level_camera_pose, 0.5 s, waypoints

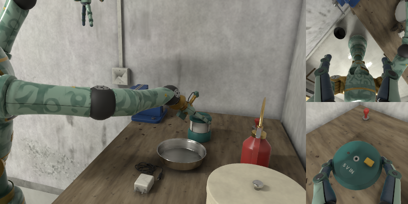R 173 336 833, 68 61 40, 51 0 -86, 78, tips 0 -45 96, 0 44 97. L -219 15 873, 0 100 0, 48 0 -88, 83, tips 0 50 96, 0 -49 97. Camera 416, 0 31 95, 100 -1 0
R543584458568561540551500414078t500500500i500500500 L445504468500600500548500412083t500500500i500500500

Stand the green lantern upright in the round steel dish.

R543584458568561540551500414060t500516502i500479501
